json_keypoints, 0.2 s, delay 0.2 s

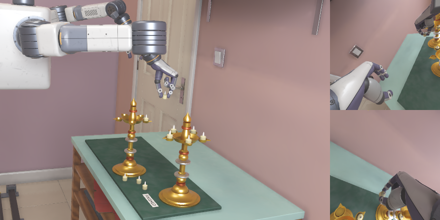R 542 -129 1132, 0 0 -100, 98 -18 0, 5, tips 15 33 125, 15 60 126, 7 45 64, -10 41 58, -22 41 52. L 539 200 1233, 0 0 -100, -87 50 0, 36, tips 15 -21 125, 24 -72 126, 6 -73 126, -10 -40 66, -22 -39 60. Base. Camera -83 -1474 1440, 41 88 -24, 91 -40 8
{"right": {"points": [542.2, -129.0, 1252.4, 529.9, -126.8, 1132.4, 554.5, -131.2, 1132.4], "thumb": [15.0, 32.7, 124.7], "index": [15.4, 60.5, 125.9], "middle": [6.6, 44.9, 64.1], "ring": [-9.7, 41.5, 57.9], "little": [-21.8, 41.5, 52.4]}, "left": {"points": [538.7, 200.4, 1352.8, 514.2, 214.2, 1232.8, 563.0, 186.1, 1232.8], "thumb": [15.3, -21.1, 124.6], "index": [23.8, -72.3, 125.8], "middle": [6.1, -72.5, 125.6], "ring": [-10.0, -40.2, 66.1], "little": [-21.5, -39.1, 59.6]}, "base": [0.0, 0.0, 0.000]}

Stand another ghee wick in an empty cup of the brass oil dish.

{"right": {"points": [497.3, -73.9, 1210.0, 487.6, -72.1, 1090.0, 507.2, -75.6, 1090.0], "thumb": [16.0, 42.0, 122.7], "index": [16.5, 51.6, 123.8], "middle": [6.6, 44.8, 64.0], "ring": [-9.7, 41.6, 57.8], "little": [-21.2, 40.7, 52.9]}, "left": {"points": [538.2, 200.3, 1352.8, 513.7, 214.1, 1232.7, 562.7, 185.9, 1232.8], "thumb": [15.7, -20.9, 124.7], "index": [23.8, -72.8, 125.9], "ring": [-9.6, -40.2, 66.5], "little": [-20.5, -38.7, 59.3]}}
